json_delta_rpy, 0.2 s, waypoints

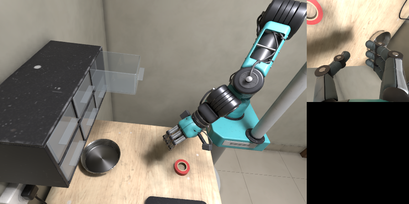R 377 352 164, 52 13 -84, 68 54 50, 27, tips 0 -22 122, 19 20 123, 0 20 123, -19 20 123. Camera 477 708 679, -3 -73 -68, -99 -5 10

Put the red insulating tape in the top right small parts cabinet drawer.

{"arm": {"position": {"x": -14.6, "y": 10.2, "z": -29.8}, "rotation": {"roll": -2.8, "pitch": 8.1, "yaw": 3.8}, "thumb": {"thumb_x": 0.0, "thumb_y": -0.2, "thumb_z": 0.0}, "index": {"index_x": 0.0, "index_y": 0.3, "index_z": 0.1}, "middle": {"middle_x": 0.0, "middle_y": 0.0, "middle_z": 0.6}, "ring": {"ring_x": 0.0, "ring_y": -0.1, "ring_z": 0.6}}}
